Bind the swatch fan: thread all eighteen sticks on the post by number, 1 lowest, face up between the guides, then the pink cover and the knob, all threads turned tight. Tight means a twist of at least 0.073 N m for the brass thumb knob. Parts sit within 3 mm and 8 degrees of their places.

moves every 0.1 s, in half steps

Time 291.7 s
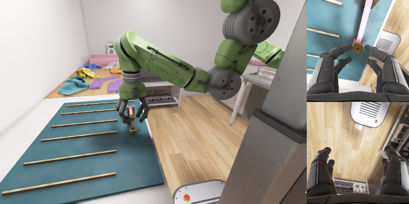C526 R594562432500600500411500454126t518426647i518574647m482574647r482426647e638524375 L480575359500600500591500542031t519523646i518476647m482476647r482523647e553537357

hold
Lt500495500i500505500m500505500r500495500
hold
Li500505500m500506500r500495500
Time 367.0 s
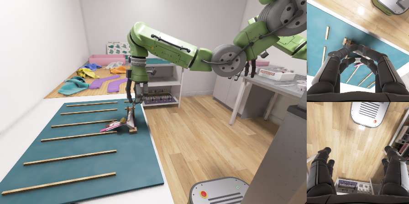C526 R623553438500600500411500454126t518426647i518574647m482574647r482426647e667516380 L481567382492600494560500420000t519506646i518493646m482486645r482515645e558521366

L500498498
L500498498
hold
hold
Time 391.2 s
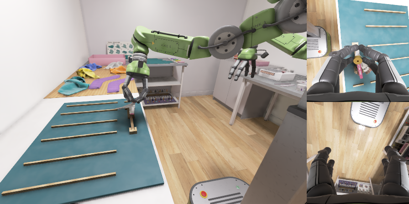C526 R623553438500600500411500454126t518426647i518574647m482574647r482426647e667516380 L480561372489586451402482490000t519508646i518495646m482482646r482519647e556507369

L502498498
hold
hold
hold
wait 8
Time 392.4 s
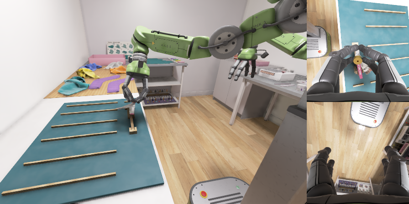C526 R623553438500600500411500454126t518426647i518574647m482574647r482426647e667516380 L480561372489586451402482490000t519508646i518495646m482482646r482519647e556507369

hold
hold
hold
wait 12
L502500498502500500500
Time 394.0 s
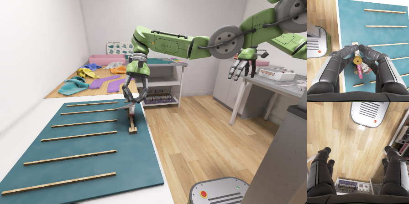C526 R623553438500600500411500454126t518426647i518574647m482574647r482426647e667516380 L480561372489586451402482490000t519508646i518495646m482482646r482519647e556507369

L502500496
L503502494504500500500
L505502492506500503500
L507504491506502505500
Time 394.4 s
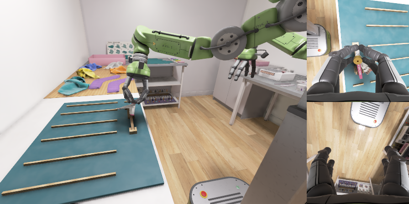C526 R623553438500600500411500454126t518426647i518574647m482574647r482426647e667516380 L481562371488588454402481489000t519508646i518495646m482482646r482519647e558508368

L507506489507504509500
L509508489507504513500
L513508489507504515500
L513508489507506515500
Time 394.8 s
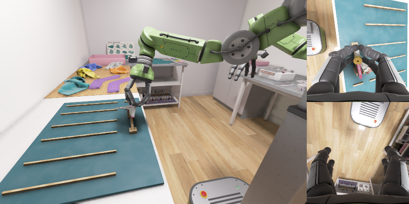C526 R623553438500600500411500454126t518426647i518574647m482574647r482426647e667516380 L482564369479589459404473491000t519508646i518495646m482482646r482519647e565511365

L513510489505506515500
L513510491504506517500
L513510491506506517500
L511510491507504515500
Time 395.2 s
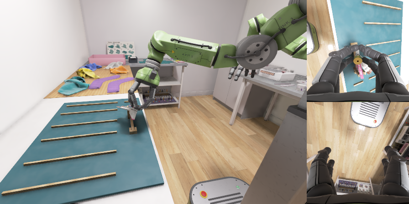C526 R623553438500600500411500454126t518426647i518574647m482574647r482426647e667516380 L484566367467587464408462494000t519508646i518495646m482482646r482519647e575513361

L511510489507504515500
L511512491506504517500
L511512491506504517500
L511512491507502515500
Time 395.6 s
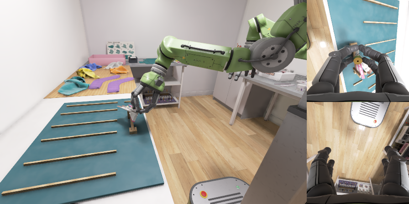C526 R623553438500600500411500454126t518426647i518574647m482574647r482426647e667516380 L486569365456584468413452494000t519508646i518495646m482482646r482519647e584515357

L509510491507502511500
L505508492505500507500
L503506494506500503500
L503506494
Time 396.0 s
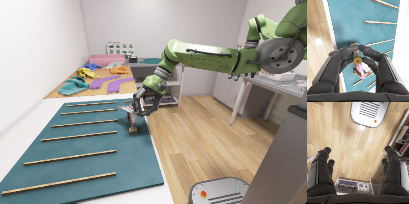C526 R623553438500600500411500454126t518426647i518574647m482574647r482426647e667516380 L487570364452583472415448492000t519508646i518495646m482482646r482519647e589515356

L500502496502500500500
hold
Lt500498499
L502500500
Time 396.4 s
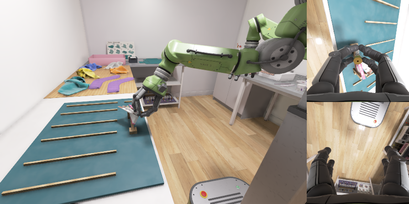C526 R623553438500600500411500454126t518426647i518574647m482574647r482426647e667516380 L487571364452583473415448492000t519508646i518495646m482482646r482519647e590515356

hold
hold
hold
hold
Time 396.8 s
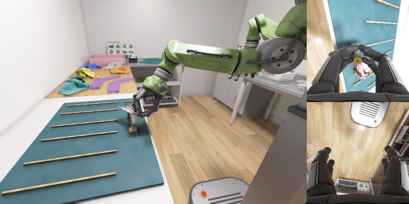C526 R623553438500600500411500454126t518426647i518574647m482574647r482426647e667516380 L487571364452583473415448492000t519508646i518495646m482482646r482519647e590515356

hold
hold
hold
hold
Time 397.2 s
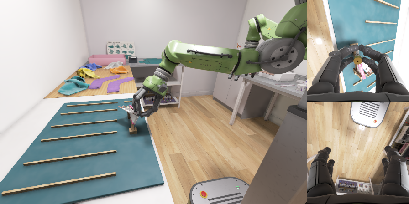C526 R623553438500600500411500454126t518426647i518574647m482574647r482426647e667516380 L487571364452583473415448492000t519508646i518495646m482482646r482519647e590515356

hold
hold
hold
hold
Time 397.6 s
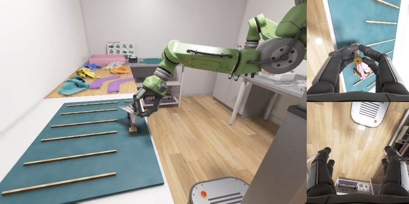C526 R623553438500600500411500454126t518426647i518574647m482574647r482426647e667516380 L487571364452583473415448492000t519508646i518495646m482482646r482519647e590515356

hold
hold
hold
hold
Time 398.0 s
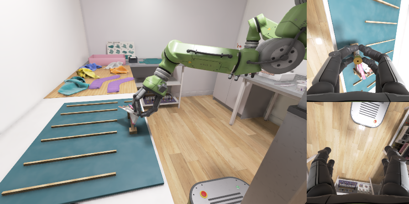C526 R623553438500600500411500454126t518426647i518574647m482574647r482426647e667516380 L487571364452583473415448492000t519508646i518495646m482482646r482519647e590515356

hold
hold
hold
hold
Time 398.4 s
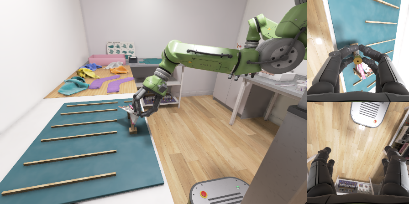C526 R623553438500600500411500454126t518426647i518574647m482574647r482426647e667516380 L487571364452583473415448492000t519508646i518495646m482482646r482519647e590515356

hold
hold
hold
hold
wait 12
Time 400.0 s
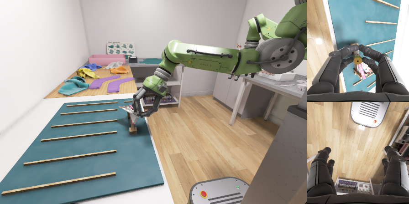C526 R623553438500600500411500454126t518426647i518574647m482574647r482426647e667516380 L487571364452583473415448492000t519508646i518495646m482482646r482519647e590515356

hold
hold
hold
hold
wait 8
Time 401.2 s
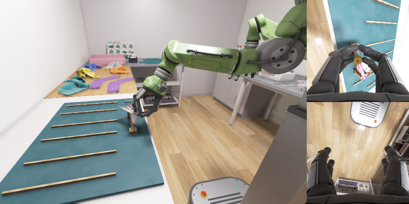C526 R623553438500600500411500454126t518426647i518574647m482574647r482426647e667516380 L487571364452583473415448492000t519508646i518495646m482482646r482519647e590515356

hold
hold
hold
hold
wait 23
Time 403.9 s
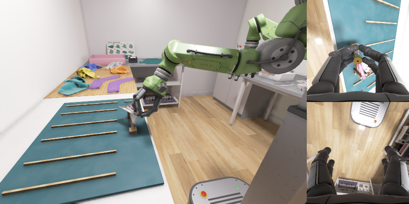C526 R623553438500600500411500454126t518426647i518574647m482574647r482426647e667516380 L487571364452583473415448492000t519508646i518495646m482482646r482519647e590515356

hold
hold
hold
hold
Lt500497499
hold
hold
Lt500498499
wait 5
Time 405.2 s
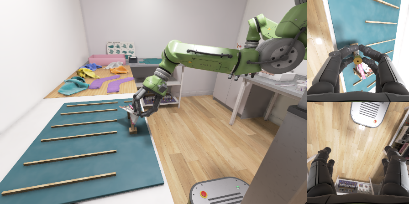C526 R623553438500600500411500454126t518426647i518574647m482574647r482426647e667516380 L487571364452583473415448492000t519508646i518495646m482482646r482519647e590515356

hold
L500498500
L500496502498500500500
L498492504496500498500e488508501
L495488506495500493500e477510504
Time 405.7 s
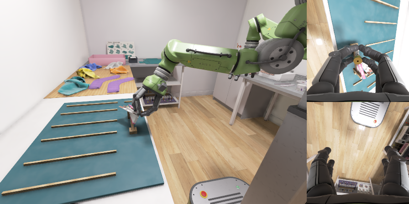C526 R623553438500600500411500454126t518426647i518574647m482574647r482426647e667516380 L487570364453583471414449493000t519508646i518495646m482482646r482519647e589516356

L493484509493500489500e467504509
L491480511492500485500e457500512
L491482513490498485500
L490482515490498485500
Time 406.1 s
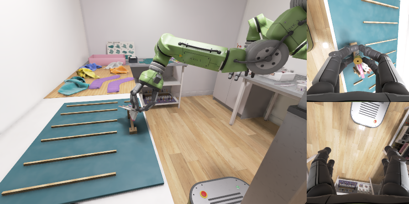C526 R623553438500600500411500454126t518426647i518574647m482574647r482426647e667516380 L485567366461585466410457495000t519508646i518495646m482482646r482519647e580516358

L490482515490498483500
L490482515490496485500
L488482517490496485500
L488484517490496485500
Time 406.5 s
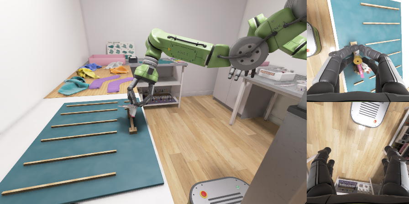C526 R623553438500600500411500454126t518426647i518574647m482574647r482426647e667516380 L483563370472586458405468496000t519508646i518495646m482482646r482519647e569514363

L490484517490496485500
L490486517491494487500
L490488517491494487500
L490488517489496487500
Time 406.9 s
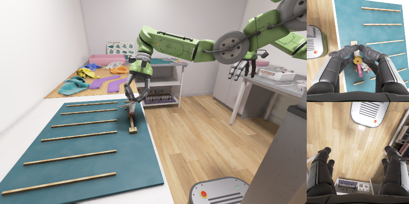C526 R623553438500600500411500454126t518426647i518574647m482574647r482426647e667516380 L481560373483585451403478494000t519508646i518495646m482482646r482519647e559510368

L492488519489496489500
L494490519489498493500
L496490520488500495500
L496492520488500497500
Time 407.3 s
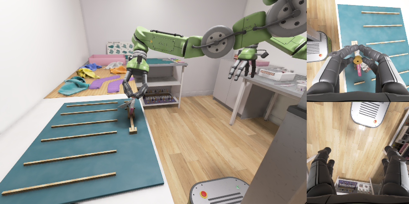C526 R623553438500600500411500454126t518426647i518574647m482574647r482426647e667516380 L479558378490582443402484494000t519508646i518495646m482482646r482519647e551507374

L496492518488500497500
L498494518490500497500
L498496516492500497500
L499496512492502497500e486486515
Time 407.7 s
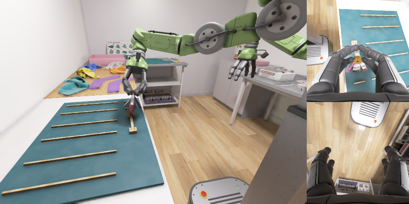C526 R623553438500600500411500454126t518426647i518574647m482574647r482426647e667516380 L478556382492577437401485495000t519508646i518495646m482482646r482519647e547505378

L501496506e491488511
L502498504498500500500e495496506
Le498500504
hold
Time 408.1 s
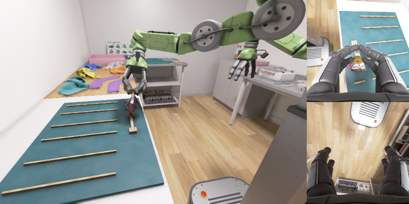C526 R623553438500600500411500454126t518426647i518574647m482574647r482426647e667515380 L478556383492575435401486496000t519508646i518495646m482482646r482519647e546503380

hold
hold
hold
hold
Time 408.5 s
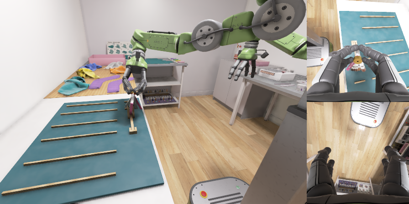C526 R623553438500600500411500454126t518426647i518574647m482574647r482426647e667515380 L478556383492575435401486496000t519508646i518495646m482482646r482519647e546503380

hold
hold
hold
hold
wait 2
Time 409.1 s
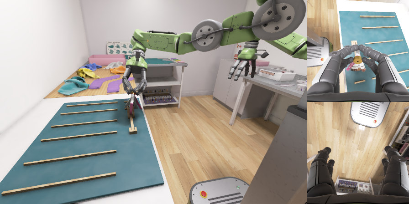C526 R623553438500600500411500454126t518426647i518574647m482574647r482426647e667515380 L478556383492575435401486496000t519508646i518495646m482482646r482519647e546503380

hold
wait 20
L500498500500498498500
L498498502500496496500
L494498503499494494500
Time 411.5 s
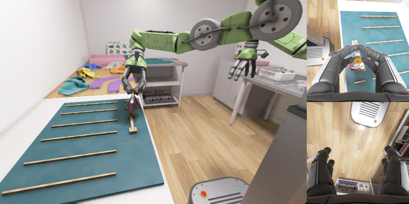C526 R623553438500600500411500454126t518426647i518574647m482574647r482426647e667515380 L477556383495575434401488494000t519508646i518495646m482482646r482519647e544502380

L491498507499492494500
L491498509499492492500
L493498511499492492500
L493498513499490492500
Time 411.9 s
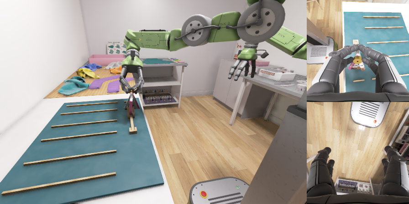C526 R623553438500600500411500454126t518426647i518574647m482574647r482426647e667515380 L475556386504574433401494488000t519508646i518495646m482482646r482518646e538499384

L491498513499490492500
L491498511501490494500
L493498511501490494500
L495498512498492496500
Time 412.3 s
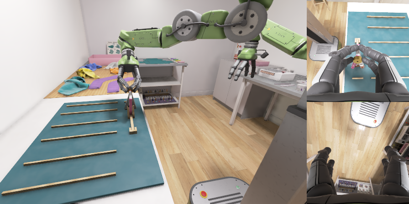C526 R623553438500600500411500454126t518426647i518574647m482574647r482426647e667515380 L473556389513573433402499480000t519508646i518495646m482482646r482518646e530496389

L495498514498494498500e478498516
L497498514498498498500
L499500514498500500500
L501500514498500500500
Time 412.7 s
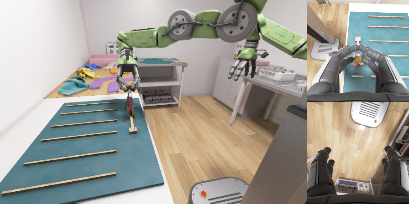C526 R623553438500600500411500454126t518426647i518574647m482574647r482426647e667516380 L472556392515572432402500479000t519508646i518495646m482482646r482518646e526495392

L501500514498500500500
L499500514496500500500
L499500512
L499500512498500500500e493506511
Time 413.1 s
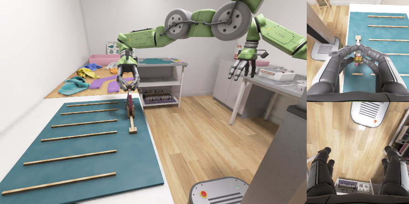C526 R622553438500600500411500454126t518426647i518574647m482574647r482426647e667516380 L472556395516570430402500478000t519508646i518495646m482482646r482518646e524494395

L499500510
L501500506
L502498502
hold
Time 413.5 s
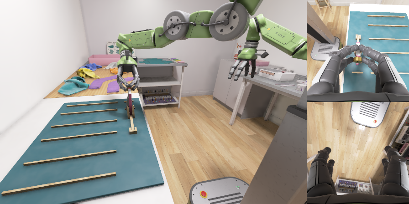C526 R623553438500600500411500454126t518426647i518574647m482574647r482426647e667516380 L471557397516570430402500478000t519508646i518495646m482482646r482518646e523495397

hold
hold
hold
hold
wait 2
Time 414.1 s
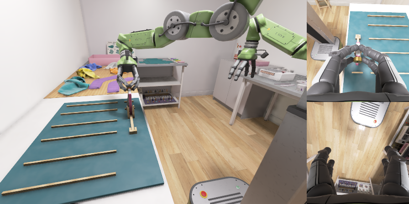C526 R623553438500600500411500454126t518426647i518574647m482574647r482426647e667516380 L471557397516570430402500478000t519508646i518495646m482482646r482518646e523495397

hold
hold
hold
hold
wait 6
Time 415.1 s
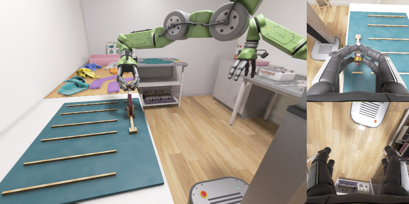C526 R623553438500600500411500454126t518426647i518574647m482574647r482426647e667516380 L471557397516570430402500478000t519508646i518495646m482482646r482518646e523495397

hold
hold
hold
hold
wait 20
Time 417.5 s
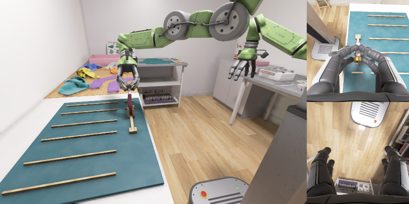C526 R623553438500600500411500454126t518426647i518574647m482574647r482426647e667516380 L471557397516570430402500478000t519508646i518495646m482482646r482518646e523495397

hold
hold
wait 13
L502498496
L503496492
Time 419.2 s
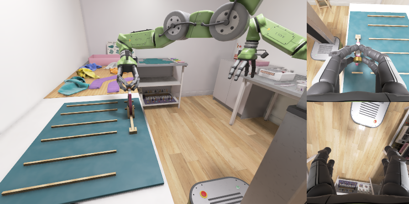C526 R623553438500600500411500454126t518426647i518574647m482574647r482426647e667516380 L471557396516570430402500478000t519508646i518495646m482482646r482518646e523495396

L505494486
L508494483502500500500
L508494479
L506494477502500502500
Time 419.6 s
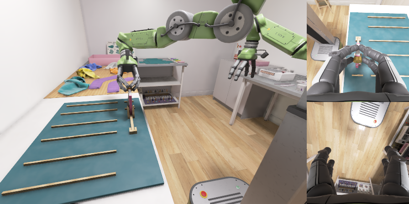C526 R623553438500600500411500454126t518426647i518574647m482574647r482426647e667516380 L472556393515571431402500479000t519508646i518495646m482482646r482518647e525495394

L507496475504500502500
L507496473504500500500
L507496475504500500500
L506498477504500500500
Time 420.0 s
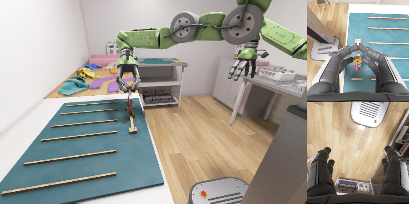C526 R623553438500600500411500454126t518426647i518574647m482574647r482426647e667516380 L473555388514573433402500479000t519508646i518495646m482482646r482518647e528497389

L506500479504500500500i500503499
L506498483504500500500
L505496486504500500500
L505494488
